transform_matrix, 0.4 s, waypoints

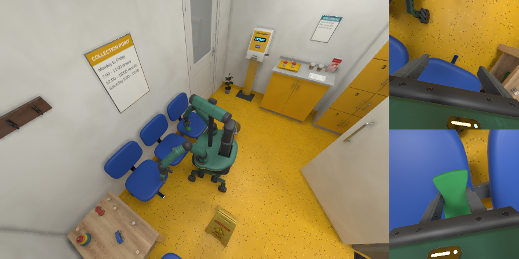R 475 -345 520, -1 0 -100, 24 97 -1, 48. L 350 499 748, 0 0 -100, 0 100 0, 110. Base. Camera -194 930 2286, 25 -57 -78, -94 -34 -5
right matrix: -0.970 0.244 -0.005 0.475 0.245 0.970 -0.004 -0.345 0.004 -0.005 -1.000 0.520; gripper: 0.048
left matrix: -1.000 0.000 -0.002 0.350 0.000 1.000 0.000 0.499 0.002 0.000 -1.000 0.748; gripper: 0.110
base: 0.000 0.000 0.000

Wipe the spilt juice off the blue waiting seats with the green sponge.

right matrix: -0.971 0.238 0.002 0.495 0.238 0.971 -0.001 -0.253 -0.002 -0.001 -1.000 0.510; gripper: 0.047
left matrix: -1.000 0.000 -0.002 0.350 0.000 1.000 -0.002 0.499 0.002 -0.002 -1.000 0.749
base: 0.000 0.000 0.001
